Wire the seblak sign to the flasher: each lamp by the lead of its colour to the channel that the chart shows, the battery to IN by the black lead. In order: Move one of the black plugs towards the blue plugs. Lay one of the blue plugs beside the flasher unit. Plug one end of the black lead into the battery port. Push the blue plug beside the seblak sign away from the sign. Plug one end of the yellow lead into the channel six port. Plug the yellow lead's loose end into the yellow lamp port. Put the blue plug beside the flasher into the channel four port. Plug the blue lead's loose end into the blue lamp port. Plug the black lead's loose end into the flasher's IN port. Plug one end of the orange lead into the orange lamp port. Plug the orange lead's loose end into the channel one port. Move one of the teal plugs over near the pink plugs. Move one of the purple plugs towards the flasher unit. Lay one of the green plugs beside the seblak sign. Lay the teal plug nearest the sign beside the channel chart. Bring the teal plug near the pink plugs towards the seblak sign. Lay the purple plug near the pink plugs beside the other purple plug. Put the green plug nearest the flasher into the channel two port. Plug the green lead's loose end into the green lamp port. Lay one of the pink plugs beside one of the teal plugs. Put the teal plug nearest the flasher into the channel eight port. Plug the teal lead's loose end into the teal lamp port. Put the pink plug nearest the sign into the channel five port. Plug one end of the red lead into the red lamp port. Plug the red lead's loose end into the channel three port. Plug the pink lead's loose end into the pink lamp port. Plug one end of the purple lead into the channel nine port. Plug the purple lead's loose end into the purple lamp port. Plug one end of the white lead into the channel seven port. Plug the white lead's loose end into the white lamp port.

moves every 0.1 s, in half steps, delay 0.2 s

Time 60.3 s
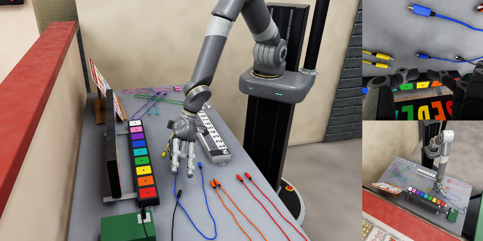C529 R488672482471593477529486405017t500479658i530625657m500519660r470625657e547522530

R476494559531448471500
R477500565519444483500
R478500569503444497500
R487500559489456505500
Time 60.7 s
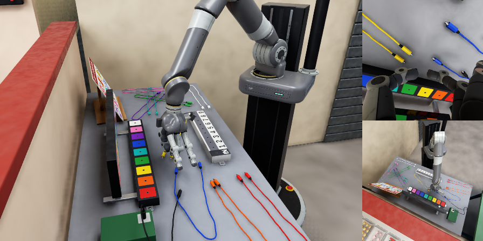C529 R484670494494599490561496421018t500478658i530625657m500520660r470625657e536525542

R491500539480470509500e477494580
R493502527475478509500e477500585
R494502525475482509500e472506594
R495502522477486508500e469514602
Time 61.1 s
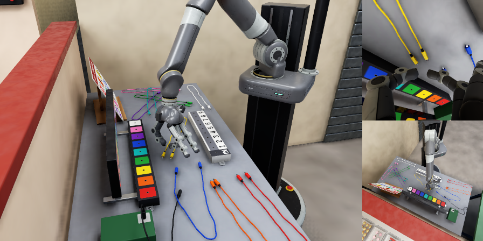C529 R482670504493597476580491441018t500478658i530625657m500520660r470625657e530524560

R496502520476486506500e470524610
R497502519475488507500e472534618
R496500520473488508500
R496502520473488508500
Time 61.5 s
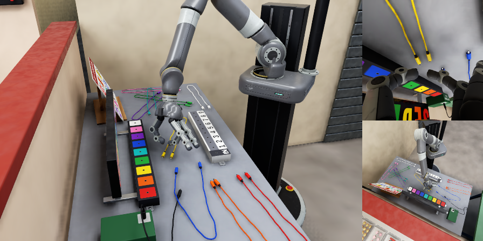C529 R481671508490591459587488452018t500478658i530625657m500520660r470625657e524528582

R497502517473488508500
R498502514476490506500
R497500508485496505500
hold
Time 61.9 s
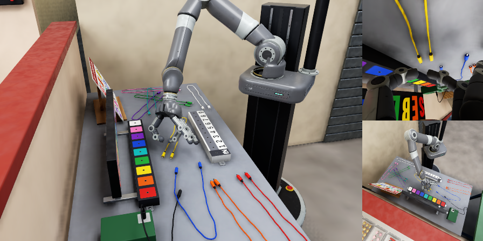C529 R480670512490581442592485463018t500478658i530625657m500520660r470625657e520541608

hold
hold
R496520491497498499500
R493538479496496500500
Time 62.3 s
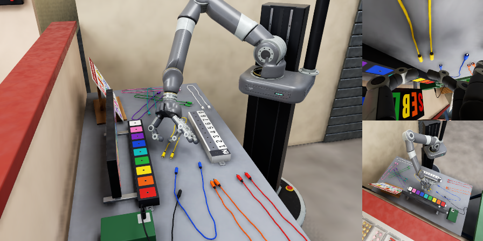C529 R480670512489579440592485463018t500478658i530625657m500520660r470625657e520543612

R492544477496494502500
R494540481496496502500
R498532490
R499524498
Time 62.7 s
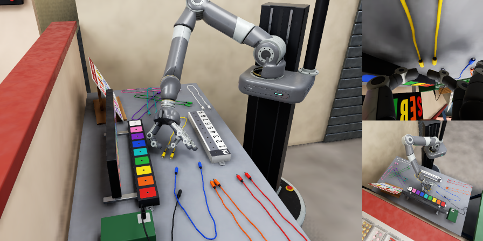C529 R478679507491577437593484467018t500478658i530625657m500520660r470625657e514554612

R502514499
R502508499
R500504500
hold
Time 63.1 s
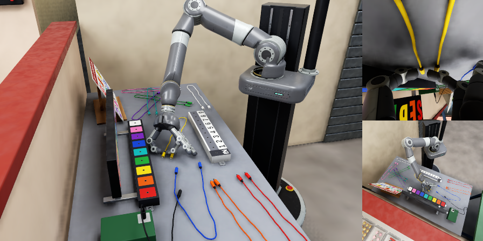C529 R478683507491577437593484467018t500479657i530625657m500520660r470625657e512557611

R501502502500500500500
Rt500499501
Rt500505501m500496500
hold
R500500500m500496501
Rt500504500m500495500
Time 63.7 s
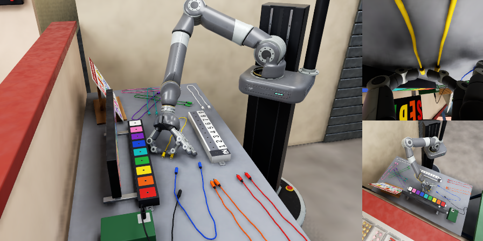C529 R478683507490577437593485467013t500481658i530625657m500518660r470625657e512557611

Rt500503500m500495500
Rt500503500m500495500
Rt500501500m500499500
Rt500504497i500498502m500491495r500497503
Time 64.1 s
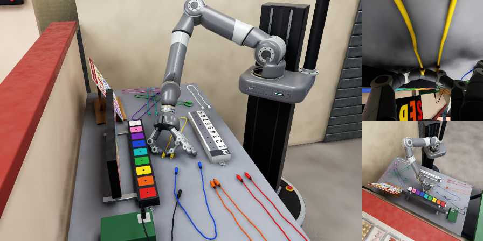C529 R478683507491577437593484467005t500485658i530625657m500513660r470625657e512557611

Rt500510493i500495505m500482488r500493506
Rt500515489i500491508m500474481
Rt500514490i500491507m500476483r500492506
Rt500512493i500492506m500479487r500492506
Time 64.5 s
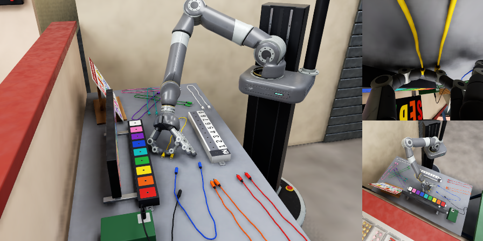C529 R478683507491577437593484467005t500485658i530620661m500513660r470619661e512557611

Rt500509495i500492506m500484491r500492506
Rt500508495i500492505r500492505
Rt500510494i500492505m500481489r500492505
Rt500512492i500492505m500478486r500492505
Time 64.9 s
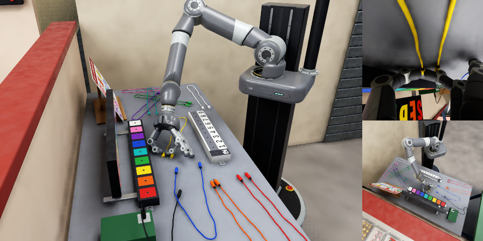C529 R478683507491577437593484467005t500485658i530613667m500513661r470611668e512557611

R500502500t500514491i500492505m500476484r500492505
Rt500516490i500492505m500473481r500492504
R500500500t500519487i500492505m500470477
R497492499i500492505r500496502
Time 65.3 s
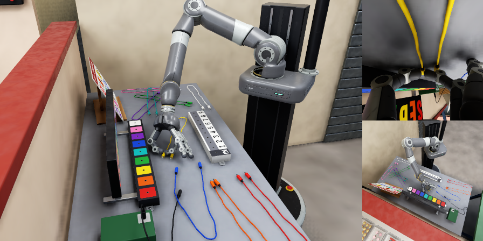C529 R478683507492577437593483467004t500485658i530610669m500513661r470601674e512557612

R498480501t500520487i500492505m500469477r500496502
R503458503503498503500
R508438507507498501500t500517489i500496502m500472480r500496501
R515430515517498499500t500513492i500496502m500477485r500496501
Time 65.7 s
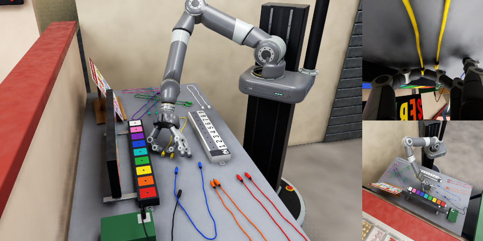C529 R478678507491578438593484468004t500486658i530602674m500513661r470596676e515552611

R522432521525498498500t500510493m500481488r500496501
R527434525530496498500t500512492i500497501m500479486r500499501e560398438
R533440535539494494500t500514491m500476484r500501500e565410436
R540446546547494492500t500516489m500473481r500502499e567418429
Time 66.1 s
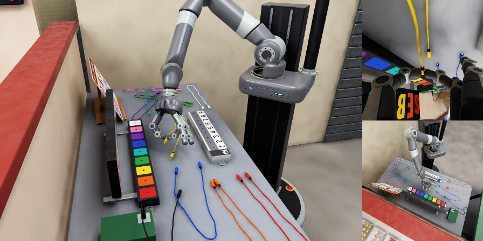C529 R483663512493587451594489467004t500485659i530598675m500513661r470592677e526530601

R548454549556492493500t500519487i500498500m500470477e562432422
R555466559564492491500i500498501m500468476
R557480564569492489500t500519486r500501500
R560490565572490485500m500469476
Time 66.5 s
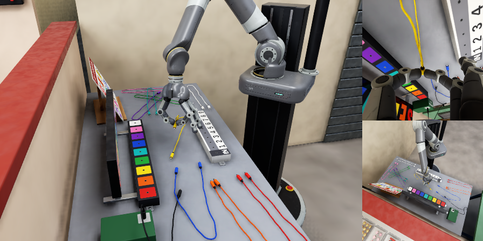C529 R494653524500599489595497469004t500485659i530595676m500512661r470593676e540514584

R560498565572490485500
R558504566574492484500
R557510564572492485500
R556522561568494485500
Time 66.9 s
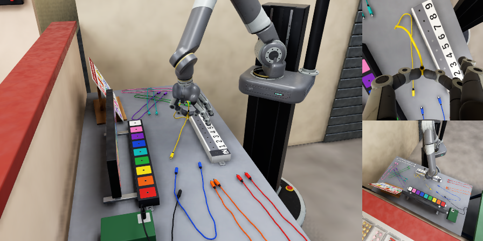C529 R507652540509591540597501476004t500485659i530595677m500512661r470594677e540515565

R548536553558494487500
R535550539543496489500e441576432
R522550525527498492500e450568452
R510538513514498496500i500499500m500471479e469546470
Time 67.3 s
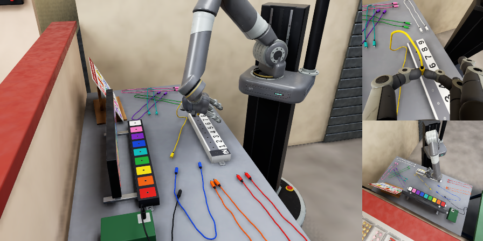C529 R518658552515566573598501480004t500485659i530595677m500512661r470594677e528528549

R503522503t500516488i500497501m500476483r500497501
Rt500513491i500497501m500480487r500496502
R500502500500500500500t500510493i500497501m500485491r500497501
Ri500499500r500500499
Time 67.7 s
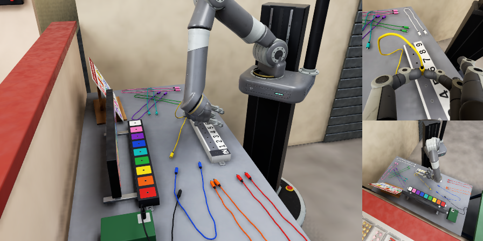C529 R519664554515562577598500481004t500485659i530593677m500512661r470592677e524535545

Ri500501499r500502499
R501502502503496501500
R501510508507488501500
R502518510510482502500
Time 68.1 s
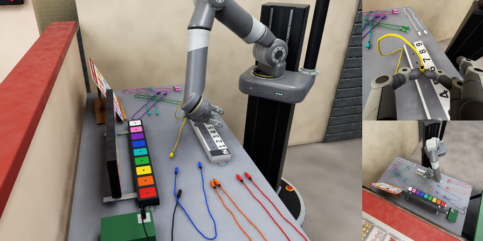C529 R519664554514561578598500482004t500485659i530592677m500512661r470593677e524535544

R501520508508482503500i500502500r500501500
R501518506505486502500
R500514504
R501514502
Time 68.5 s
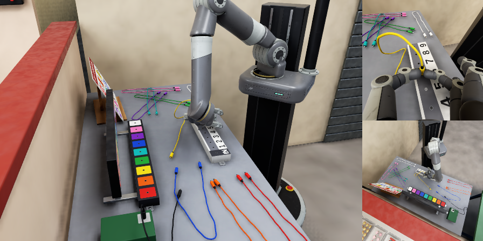C529 R519668556503556583600502494004t500485659i530595676m500512661r470594677e524539538

R500512500
R500508500
Rt500513491m500482488
R500504500500500500500t500514490m500479486
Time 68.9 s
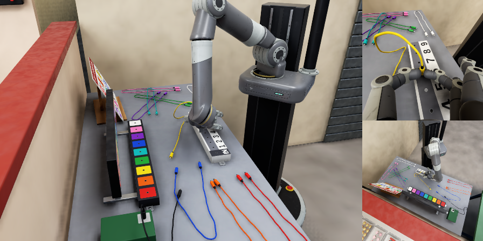C529 R519670556503556583600503495004t500485659i530595677m500512661r470594677e523541537

Rt500516489m500476484
Rt500518487m500474481
Rt500520486m500471479
R502504499t500521485m500470478
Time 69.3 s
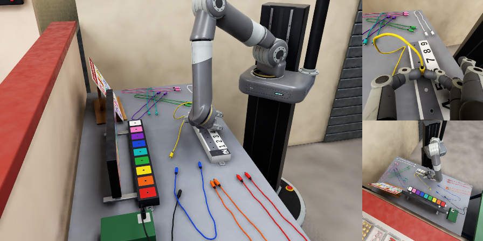C529 R519670556503556583600503495004t500485659i530595677m500512661r470594677e523541537

R501510497
R501516497
R501520497
R502518499
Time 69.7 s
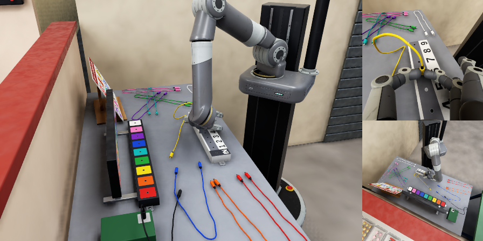C529 R519672556503556583600503495004t500485659i530595677m500512661r470594677e522542536

R502512499
hold
R500508500
R500506500
hold
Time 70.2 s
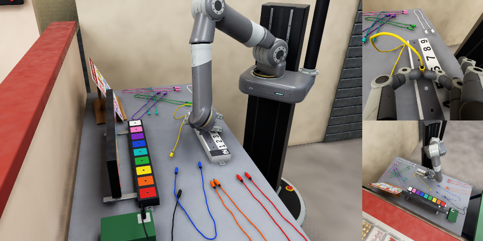C529 R519673556503556583600503495004t500485660i530595677m500512660r470595677e522543536

hold
R500500500
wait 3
Rt500515490m500478485
Rt500505497m500493496
Rt500499500m500501500
Rt500497500m500502500
Rt500496500m500504500
Rt500495500i500502499m500505500r500502499
Rt500495499i500516491m500506500r500515492
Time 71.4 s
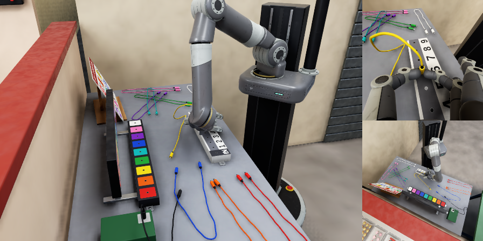C529 R519673556503556583600503495007t500483660i530595677m500513660r470595677e522543536

Rt500497499i500521488
Rt500499499i500520487r500526483
Rt500500499i500515489m500501500r500516488
Ri500510492r500513490
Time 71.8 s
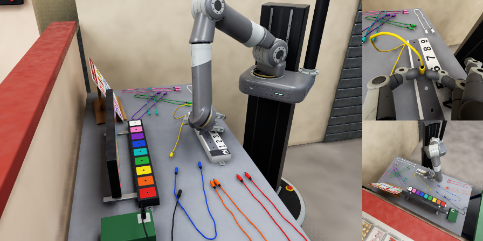C529 R519673556503556583600503495017t500479659i530613666m500519660r470611668e522543536

Ri500508494r500506495
hold
R501500497
R501498493
R501486482i500501499
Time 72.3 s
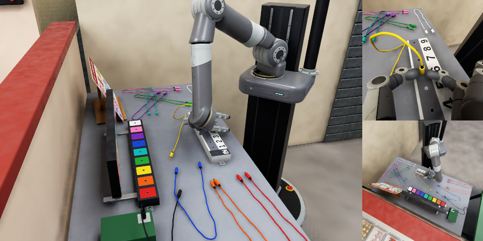C529 R519673556503556583600503495017t500479658i530624658m500519661r470624657e522543536

R498472470
R499458463
R500450465i500502498
R499440478
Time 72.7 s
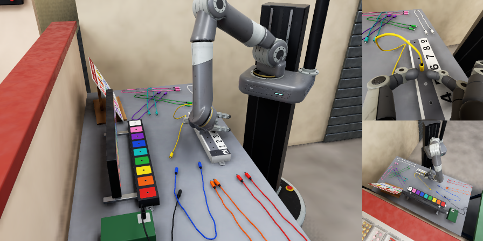C529 R519668551503556583600503495017t500479658i530623659m500519661r470624657e525539535

R500430491
R501416497496500500500e543436538
R500410500487500501500i500503497e555422559
R500422504472502501500
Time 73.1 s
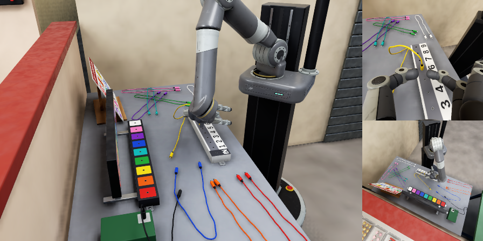C529 R519654546503557582600503495017t500479658i530623659m500519661r470624657e534527540

R500440504461502500500
R501460506450500501500
R501482506442500502500
R493506499437502502500
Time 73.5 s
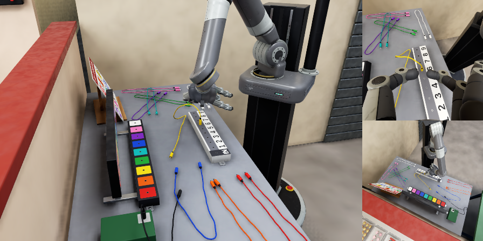C529 R519639546502575566600502494017t500479658i530623659m500519661r470624657e552508559

R483526486435504503500
R462530460438508504500
R443524436445510505500
R427528414451514504500
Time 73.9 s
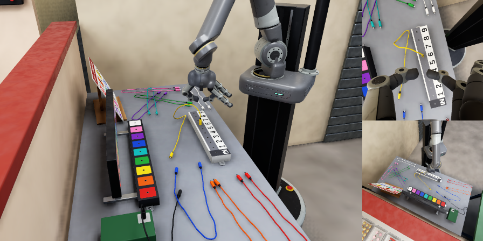C529 R516641544501597525600501491017t500479658i530622659m500519661r470624657e566502571

R417538401455516503500
R423552407457514502500
R436564421455512503500
R446568434456512504500
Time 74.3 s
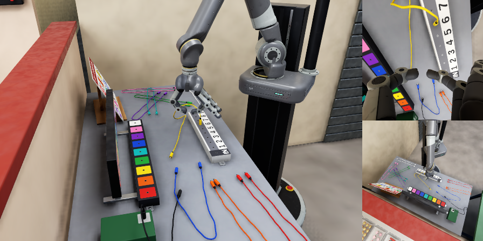C529 R500649524499600491598499480017t500479658i530622659m500519661r470624657e549509575

R456570452458508504500
R468570464461506502500
R479556477470504502500
R492540488484502503500
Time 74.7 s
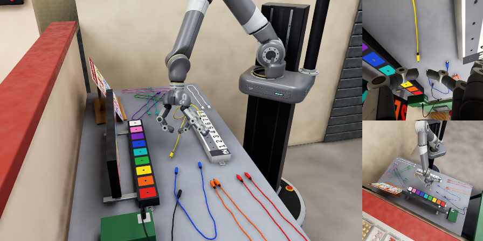C529 R489663510496592462596493474017t500479658i530622659m500519661r470624657e528525587

R500524496
hold
hold
hold
